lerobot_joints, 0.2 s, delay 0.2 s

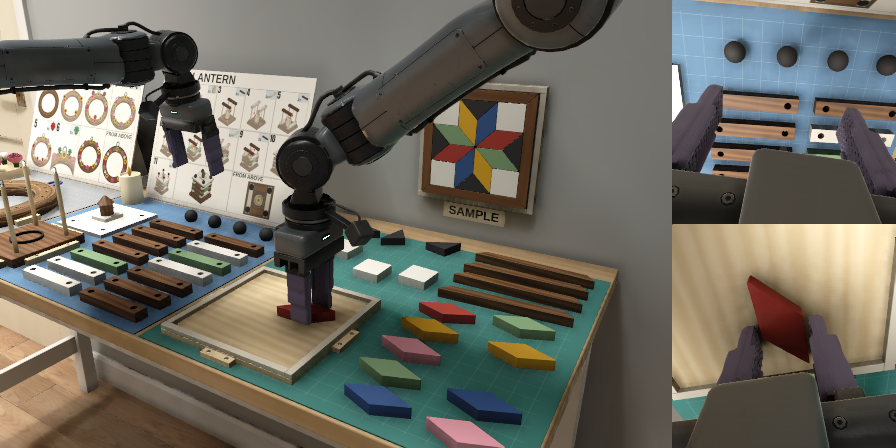R joints 13 51 -84 111 -33 -57 26, 134 -200 832, 0 0 -100, 100 -1 0, 40. L joints -22 7 -12 118 -4 -86 11, 326 186 940, 16 -2 -99, -11 -99 0, 94. Torso joints 788. Base. Camera -453 -603 1219, 80 49 -35, 52 -85 -1
{"right_j1.pos": 13.1, "right_j2.pos": 50.7, "right_j3.pos": -84.4, "right_j4.pos": 111.0, "right_j5.pos": -32.9, "right_j6.pos": -57.0, "right_j7.pos": 25.6, "right_grip.pos": 43, "left_j1.pos": -22.1, "left_j2.pos": 6.7, "left_j3.pos": -11.8, "left_j4.pos": 117.8, "left_j5.pos": -4.2, "left_j6.pos": -85.7, "left_j7.pos": 11.4, "left_grip.pos": 100, "t1.pos": 788.2, "forward.pos": 0.0, "left.pos": 0.0, "turn_left.pos": 0.0}

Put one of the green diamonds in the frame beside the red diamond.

{"right_j1.pos": 13.0, "right_j2.pos": 55.2, "right_j3.pos": -80.6, "right_j4.pos": 116.5, "right_j5.pos": -39.4, "right_j6.pos": -56.7, "right_j7.pos": 30.8, "right_grip.pos": 51, "left_j1.pos": -22.1, "left_j2.pos": 6.7, "left_j3.pos": -11.9, "left_j4.pos": 117.8, "left_j5.pos": -4.2, "left_j6.pos": -85.7, "left_j7.pos": 11.4, "left_grip.pos": 100, "t1.pos": 788.2, "forward.pos": -0.3, "left.pos": -0.2, "turn_left.pos": 0.0}
